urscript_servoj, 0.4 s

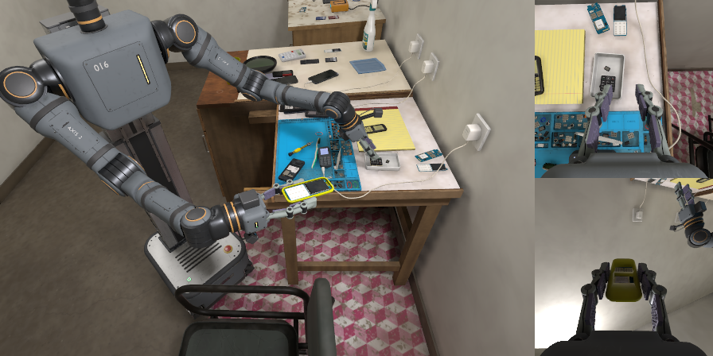R joints 39 -15 61 71 -63 -77, 679 118 308, 36 93 -4, -93 36 0, 48. L joints 18 37 76 14 -69 -141, 584 557 101, 40 40 -82, 71 -70 0, 40. Torso joints 730. Camera 1001 -205 817, -57 42 -70, 66 74 -10
servoj([0.6802, -0.2538, 1.0660, 1.2315, -1.0913, -1.3449]) # right
rq_move(140) # right
servoj([0.3179, 0.6527, 1.3242, 0.2464, -1.2026, -2.4543]) # left
rq_move(160) # left
set_torso([0.730])

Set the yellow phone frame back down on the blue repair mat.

servoj([0.6797, -0.2546, 1.0674, 1.2303, -1.0917, -1.3443]) # right
rq_move(159) # right
servoj([0.4852, 0.3988, 1.4424, -0.0411, -1.5437, -2.3493]) # left
rq_move(111) # left
